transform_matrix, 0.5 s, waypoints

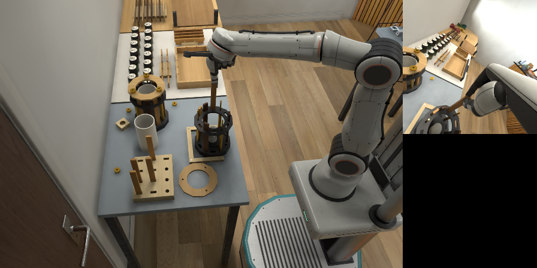R 457 -383 1158, 0 -5 -100, -16 -99 5, 0, tips 21 53 176, 23 78 178, 9 64 88, -14 61 79, -31 60 72. Base. Camera 618 544 1950, -8 -63 -77, -99 12 0
matrix: 0.987 -0.159 -0.005 0.457 -0.159 -0.986 -0.050 -0.383 0.003 0.050 -0.999 1.158; gripper: 0.000; thumb: 0.021 0.053 0.176; index: 0.023 0.078 0.178; middle: 0.009 0.064 0.088; ring: -0.014 0.061 0.079; little: -0.031 0.060 0.072
base: 0.000 0.000 0.000

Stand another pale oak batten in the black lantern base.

matrix: 0.989 -0.149 -0.015 0.459 -0.150 -0.987 -0.057 -0.381 -0.006 0.059 -0.998 1.065; thumb: 0.022 0.063 0.172; index: 0.025 0.067 0.174; ring: -0.014 0.062 0.079; little: -0.030 0.059 0.073
